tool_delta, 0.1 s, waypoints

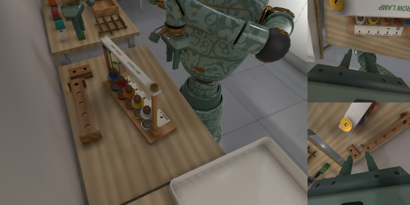R -324 487 833, 0 100 0, -4 0 -100, 38. L 64 485 609, -1 100 0, -40 0 92, 38. Base. Camera 821, -1 76 65, 100 1 0

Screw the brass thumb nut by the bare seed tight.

R500500501500500498500 L497502500500499500500 B500500500
